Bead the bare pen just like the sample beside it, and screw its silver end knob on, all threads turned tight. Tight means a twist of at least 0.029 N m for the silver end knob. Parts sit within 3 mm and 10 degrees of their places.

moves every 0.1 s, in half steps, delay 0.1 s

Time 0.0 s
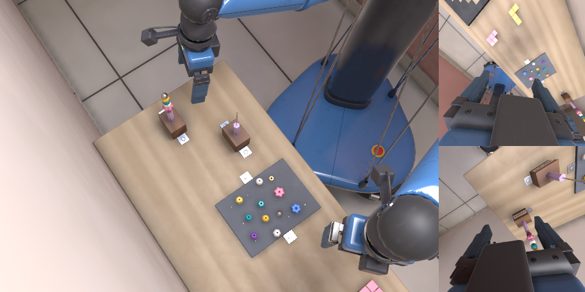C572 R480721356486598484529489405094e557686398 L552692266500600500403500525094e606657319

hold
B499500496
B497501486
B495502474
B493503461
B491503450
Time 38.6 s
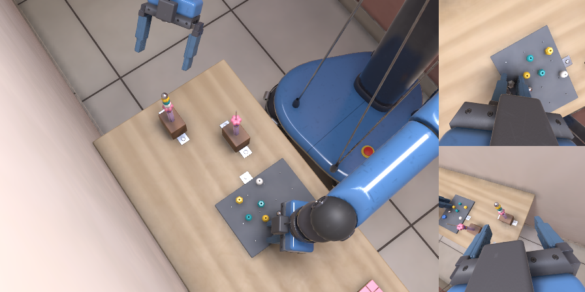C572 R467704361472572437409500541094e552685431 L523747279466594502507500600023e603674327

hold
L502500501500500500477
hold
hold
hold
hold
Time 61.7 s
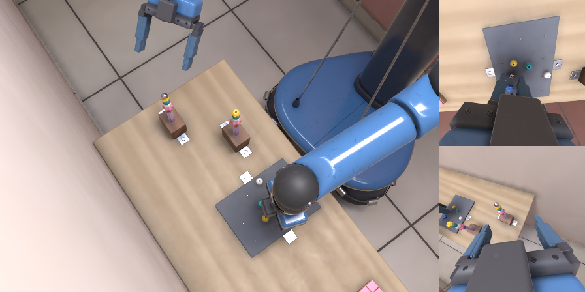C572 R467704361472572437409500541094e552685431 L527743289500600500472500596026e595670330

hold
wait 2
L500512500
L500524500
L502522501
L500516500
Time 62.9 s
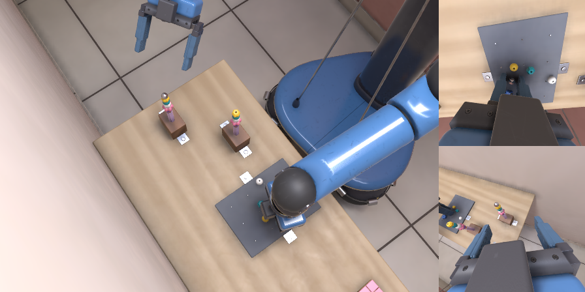C572 R467704361472572437409500541094e552685431 L527748289500600500472500596026e594669330

hold
hold
hold
hold
hold
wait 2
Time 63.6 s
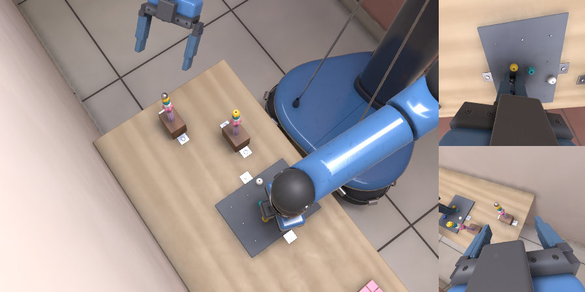C572 R467704361472572437409500541094e552685431 L527748289500600500472500596012e593669329

L502476501
L499456504499496502500
L494452513500474500500
L490452520500450500500
L488458526500438500500
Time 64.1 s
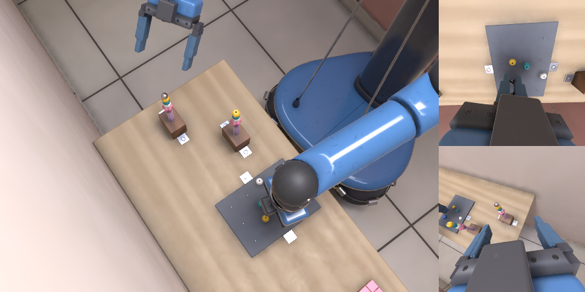C572 R467704361472572437409500541094e552685431 L526739291500600500458500591012e595670331

L485466532500432500500
L484468531500428500500
L484468531500428500500
L485468532500428500500
L485466532500428500500
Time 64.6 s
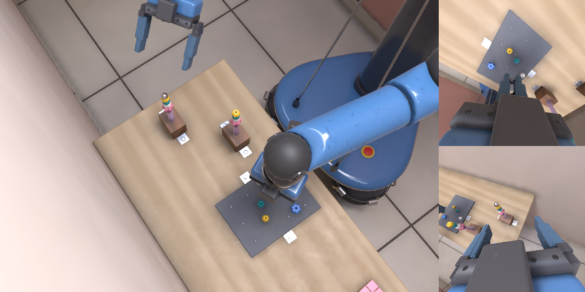C572 R467704361472572437409500541094e552685431 L522730299500600499411501545012e594671335

L485466532502428501500
L485468532502428501500
L485468532500428500500
L484468531500428500500
L485468532500428500500
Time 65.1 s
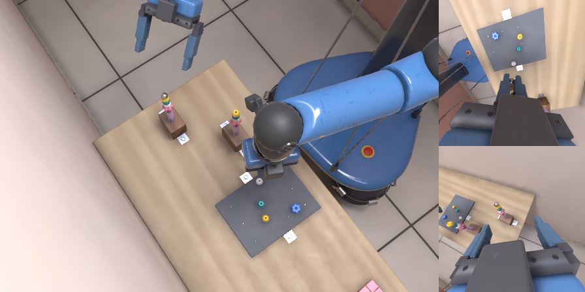C572 R467704361472572437409500541094e552685431 L518720308500600499403500478012e592671338

L485468532500428500500
L485468532500428500500
L485466532500428500500
L485468532500428500500
L485470532500428500500
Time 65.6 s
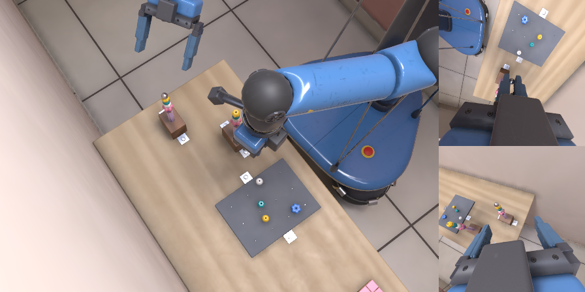C572 R467704361472572437409500541094e552685431 L514711317501600499440500420012e588669341

L484474534500428500500
L481478537500432500500
L479484545500454500500
L478492550502478501500
L481498539502492501500
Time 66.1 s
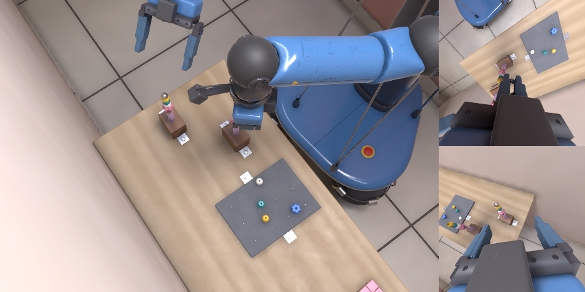C572 R467704361472572437409500541094e552685431 L508706328501600500491500400012e584667345

L488500526500498500500
L494502513
L496502507
hold
hold
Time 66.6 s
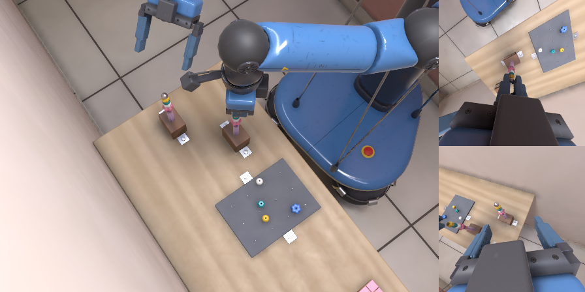C572 R467704361472572437409500541094e552685431 L506706334501600500493500400012e582665347

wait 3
L497504500
L492508501
L492508501500500503500
hold
L500504500
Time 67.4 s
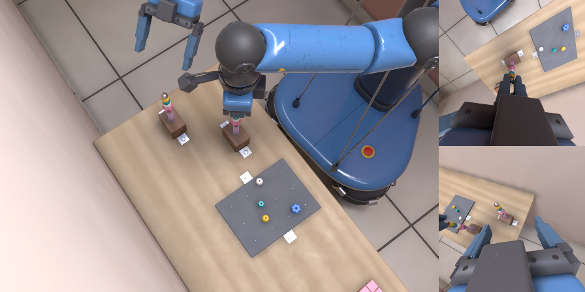C572 R467704361472572437409500541094e552685431 L504707334500600500493500400012e581665347

L500506500
L500508500
L500506500
L502504501
hold
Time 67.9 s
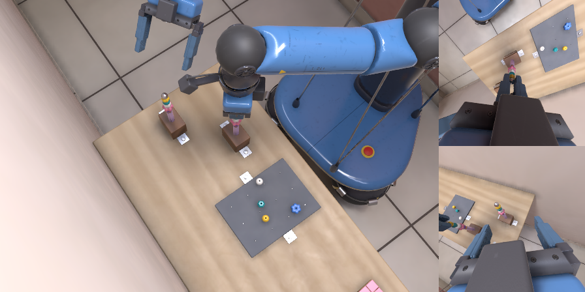C572 R467704361472572437409500541094e552685431 L504709334500600500493500400012e582665347

hold
hold
L500502500501546498500
L500502500501592498500
L500502500500606500500
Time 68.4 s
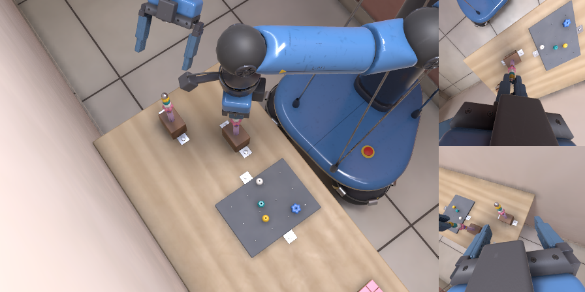C572 R467704361472572437409500541094e552685431 L504709334500600500479500402012e582665347

L500500500500608500500
L500500500500608500500
L500502500500608500500
L500500500500608500500
L500500500500608500500
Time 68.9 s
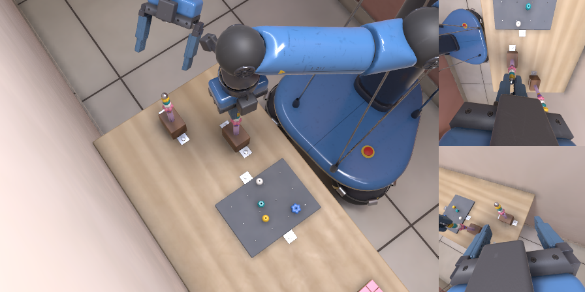C572 R467704361472572437409500541094e552685431 L504709334500600500405500468012e581665347

L500500500499608502500
L500500500499608502500
L500500500500608500500
L500500500500608500500
L500500500500606500500
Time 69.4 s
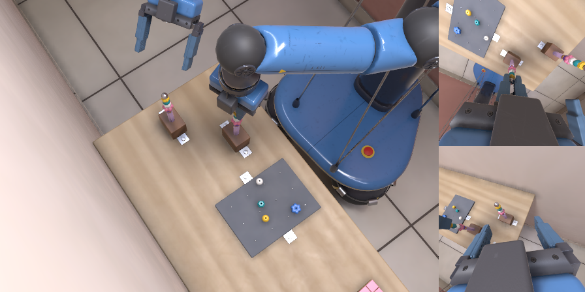C572 R467704361472572437409500541094e552685431 L504709334500600500425500566012e582665347

L500500500500606500500
L500500500500608500500
L500500500500608500500
L500500500500608500500
L500500500500608500500
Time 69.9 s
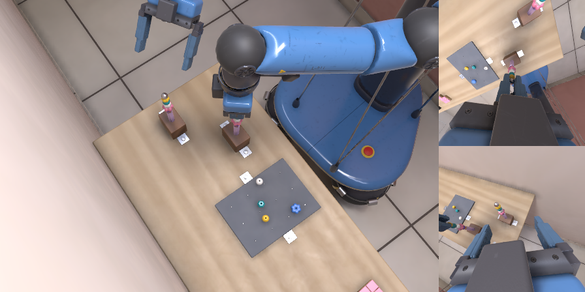C572 R467704361472572437409500541094e552685431 L504709334500600500518500598012e582665347

L500500500500608500500
L500500500500606500500
L500500500500606500500
L500500500500608500500
L500500500500608500500
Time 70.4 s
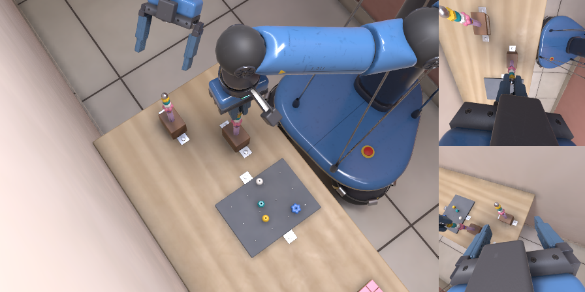C572 R467704361472572437409500541094e552685431 L504709334500600500594500535012e582665347

L499500502500608500500
L499500502500608500500
L500500500500608503500
L500500500502606501500
L500500500500600500510
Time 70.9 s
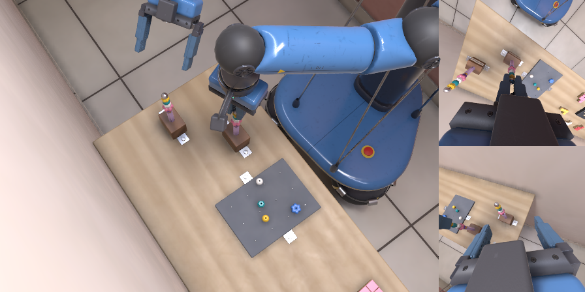C572 R467704361472572437409500541094e552685431 L504709334500600500578500437012e582665347

L500500500500564500500
hold
hold
hold
L500500500
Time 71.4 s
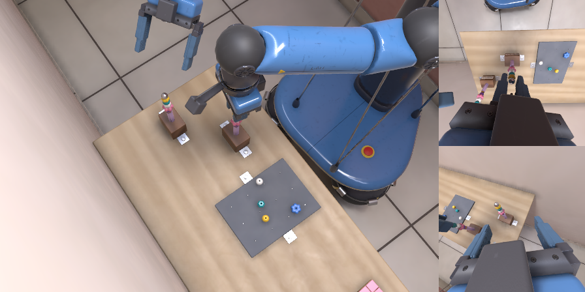C572 R467704361472572437409500541094e552685431 L504709334500600500539500408022e582665347

hold
hold
L500500500500454500500
L500500500500408500500
L500498500500394500500
L502498501500392500500
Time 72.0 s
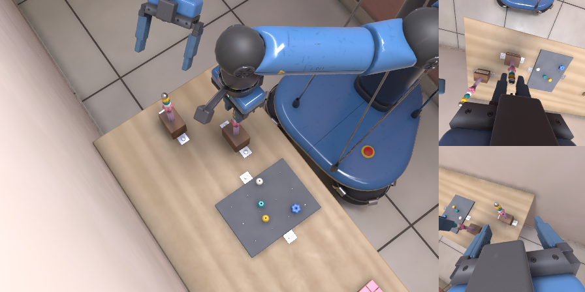C572 R467704361472572437409500541094e552685431 L504709334500600500568500427022e581665347

L502500501500392500500
L500500500500392500500
L500500500500392500500
L500498500500392500500
L500500500500392500500
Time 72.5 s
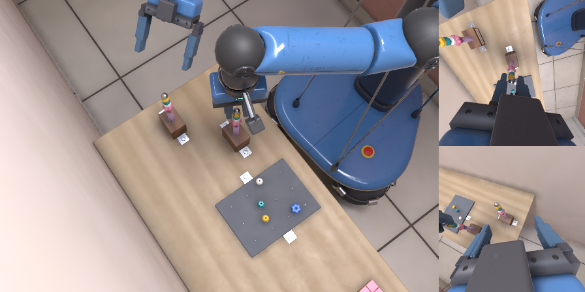C572 R467704361472572437409500541094e552685431 L504709334500600500598500522022e581665347

L500500500500392500500
L502500501500394500500
L502498501500392500500
L500498500500392500500
L500500500500392500500
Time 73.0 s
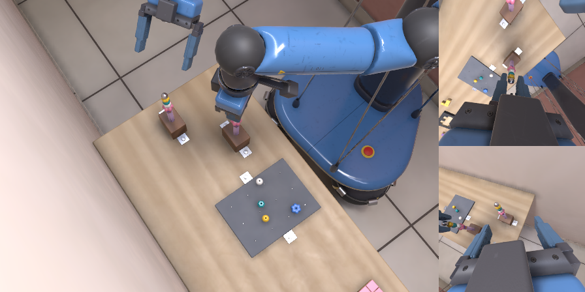C572 R467704361472572437409500541094e552685431 L504709334500600500530500595022e582665347

L500500500500392500500
L500500500500392500500
L500498500500392500500
L502498501500392500500
L502500501500392500500
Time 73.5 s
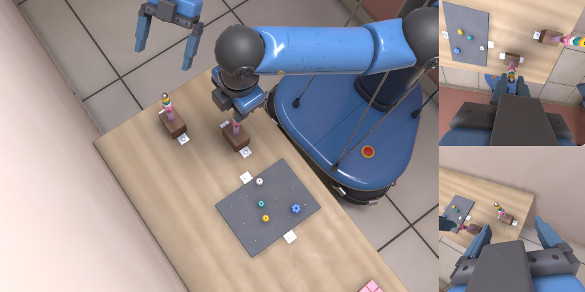C572 R467704361472572437409500541094e552685431 L504709334500600500433500574022e581665347

L500500500500392500500
L500500500500392500500
L501498498499392502500
L501500498499394502500
L500500500500392500500
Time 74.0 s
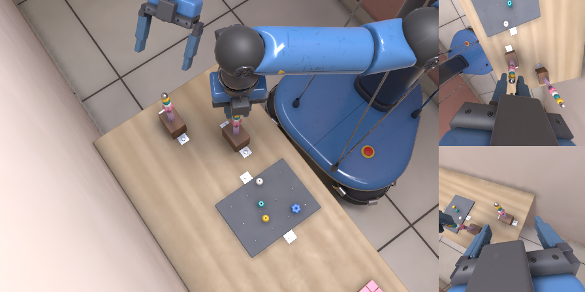C572 R467704361472572437409500541094e552685431 L504709334500600500402500480022e582665347

L502500501500392500500
L500498500500392500500
L500500500502392501500
L500500500500400500500
L502500501500438500500
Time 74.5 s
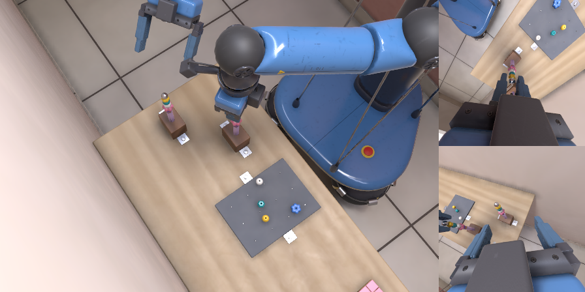C572 R467704361472572437409500541094e552685431 L504709334500600500468500405022e581665347

hold
hold
L500498500500500500478
hold
hold
hold
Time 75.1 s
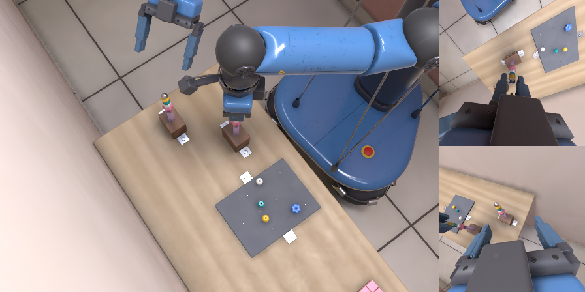C572 R467704361472572437409500541094e552685431 L504709334500600500495500400022e582665347

hold
hold
L500500500500508500500
L500500500500546500500
L500500500500588500500
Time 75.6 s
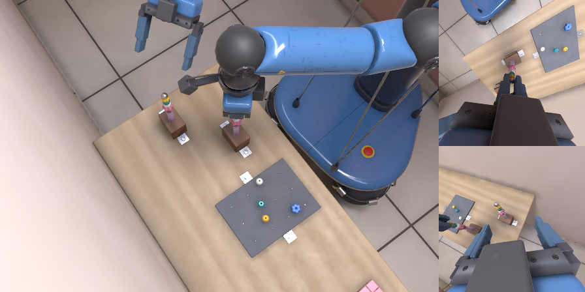C572 R467704361472572437409500541094e552685431 L504709334500600500492500400012e581665347

L500500500500604500500
L500500500499606502500
L500500500499608502500
L500500500500608500500
L500500500500608500500
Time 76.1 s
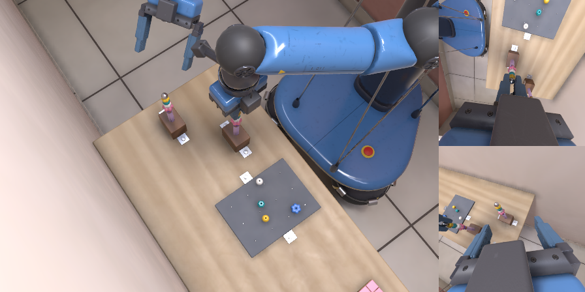C572 R467704361472572437409500541094e552685431 L504709334500600500414500448012e582665347

L500500500500608500500
L500500500500608500500
L498500499502608501500
L498500499502608501500
L500500500499608502500
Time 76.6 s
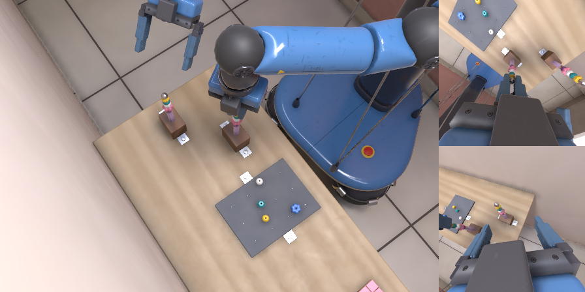C572 R467704361472572437409500541094e552685431 L504709334501600500412500548012e581665347

L500500500499608502500
L500500500500608500500
L500500500500608500500
L500500500500608500500
L500500500500608500500
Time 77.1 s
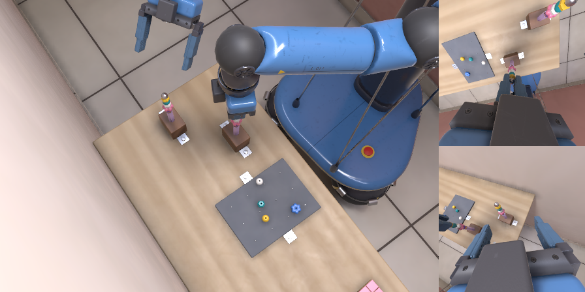C572 R467704361472572437409500541094e552685431 L504709334500600500497500600012e581665347

L500500500500608500500
L500500500500608500500
L500500500500608500500
L500500500500608500500
L500500500500608500500
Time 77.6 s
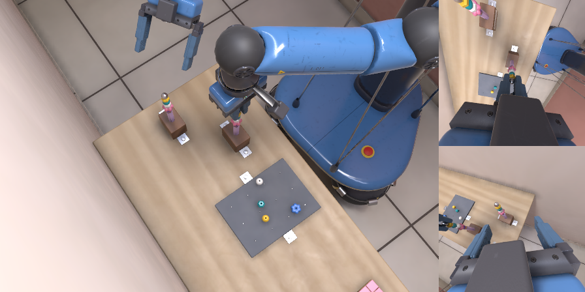C572 R467704361472572437409500541094e552685431 L504709334500600500585500553012e581665347

L500500500500608500500
L500500500500608500500
L500500500502608501500
L500500500502608501500
L499500502500608503500
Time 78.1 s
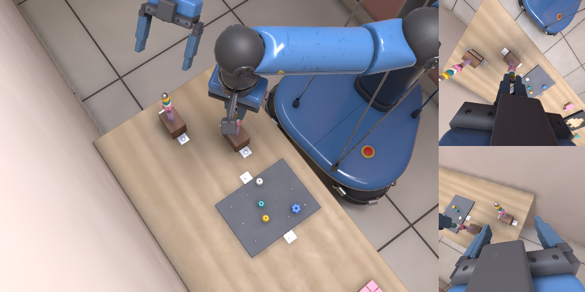C572 R467704361472572437409500541094e552685431 L504709334501600500589499454012e581665347

L499500502499600502510
L500500500500562500500
hold
hold
L502498501500500500500
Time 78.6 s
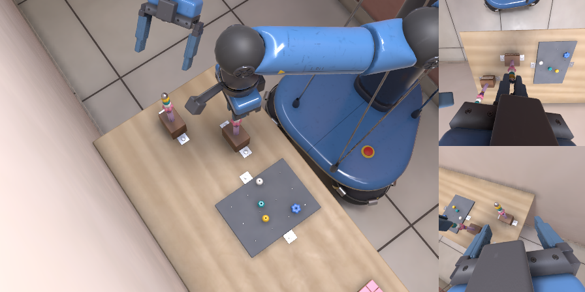C572 R467704361472572437409500541094e552685431 L504709334500600500539500408021e581665347

L502498501
hold
L500500500
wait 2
L500500500500454500500
L500500500500408500500
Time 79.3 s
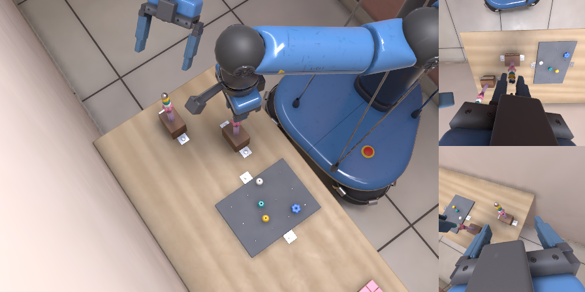C572 R467704361472572437409500541094e552685431 L504709334500600500539500408022e581665347

L500498500500392500500
L500498500500392500500
L502500501499392502500
L502500501499392502500
L500500500500392500500
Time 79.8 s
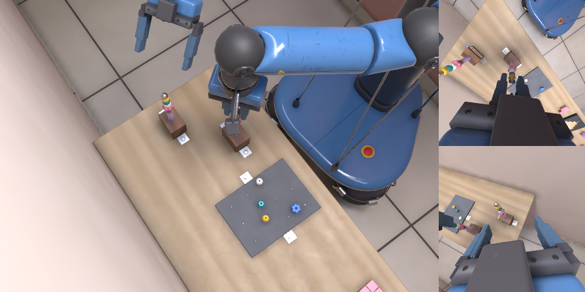C572 R467704361472572437409500541094e552685431 L504709334500600500598500480022e582665347

L500500500500392500500
L500498500500392500500
L500498500500392500500
L501500498502392501500
L503500500502392501500
